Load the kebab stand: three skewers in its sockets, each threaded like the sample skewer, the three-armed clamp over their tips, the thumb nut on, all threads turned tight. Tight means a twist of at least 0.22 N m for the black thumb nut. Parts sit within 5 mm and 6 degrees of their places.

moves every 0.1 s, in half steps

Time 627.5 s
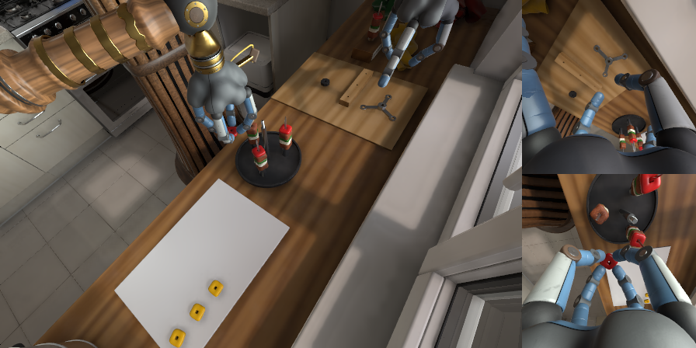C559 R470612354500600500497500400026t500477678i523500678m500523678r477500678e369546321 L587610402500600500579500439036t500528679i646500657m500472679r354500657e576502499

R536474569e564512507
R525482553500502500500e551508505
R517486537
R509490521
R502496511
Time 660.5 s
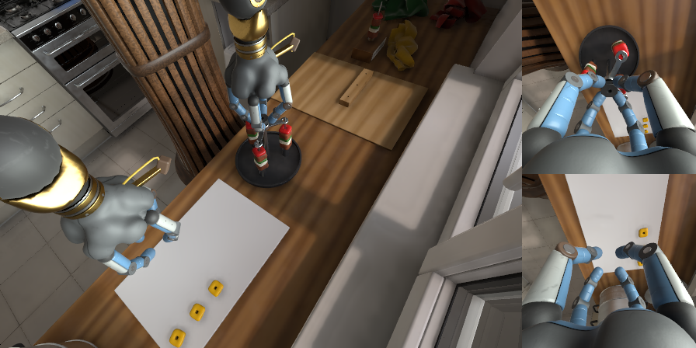C559 R432613284500600500496500400042t500469679i530500679m500531679r469500679e334529320 L488612358500600500598500479027t500523677i522499678m499477678r476500678e555506430

L502500504500596500500e495472484
L502500504500594500500
L502498504500594500500
L502500504500596500500e493474485
L502500504498596499500
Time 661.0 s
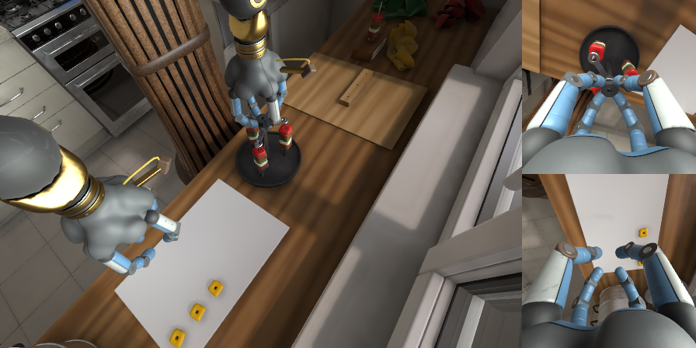C559 R432613284500600500496500400042t500469679i530500679m500531679r469500679e334529320 L488612358500600500543500410027t500524677i522500678m499478678r476501678e554499427

L502500504498596499500
L500500503500586500500e492482487
L500500503500550500500i491503496m502508497r511499495
L500500503500516500500
hold
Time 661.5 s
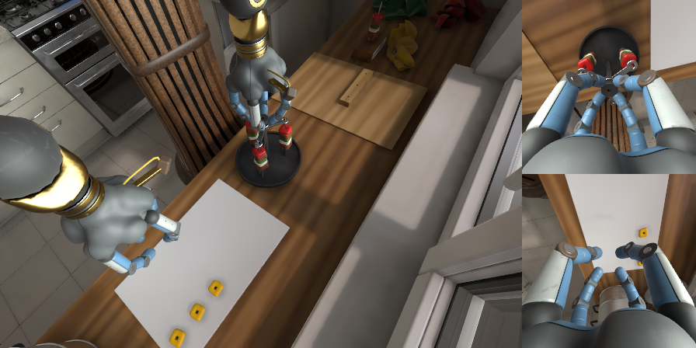C559 R432613284500600500497500400042t500469679i530500679m500531679r469500679e334529320 L488612358500600500485500401027t500524678i523500678m500478678r477501678e554494425

hold
Lt500495498i493501497m501505498r507500497
L502500504500496500500t500499499i498500499m500502499r502500499
L502500504500494500500t500501500i501500500m500499500r499500500
L500500503500492500500t500501500i501500500m500498500r499500500
